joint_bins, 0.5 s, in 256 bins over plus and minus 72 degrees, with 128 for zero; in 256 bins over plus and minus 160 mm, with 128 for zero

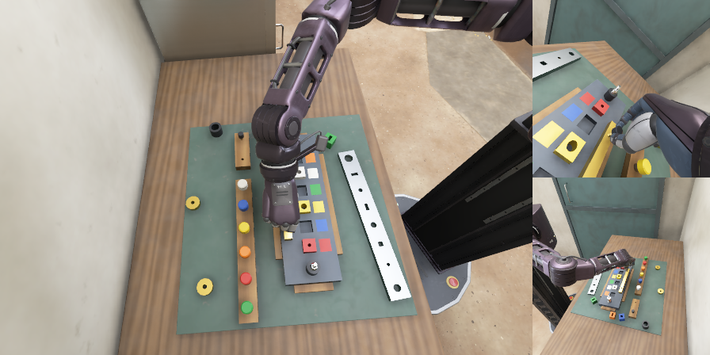R joints 88 46 -107 86 118 -41 -46, 535 -133 74, 1 2 -100, 35 94 2, 2, tips 13 30 104, 13 51 105, 5 38 53, -8 35 47, -18 35 43. Torso joints 697. Base. Camera 630 17 599, -16 -43 -89, -91 41 -3

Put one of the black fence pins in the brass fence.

126 128 128 127 128 129 127 0 128 128 128 128 128 128 128 128 128 128 128 128 128 128 128 128 128 128 128
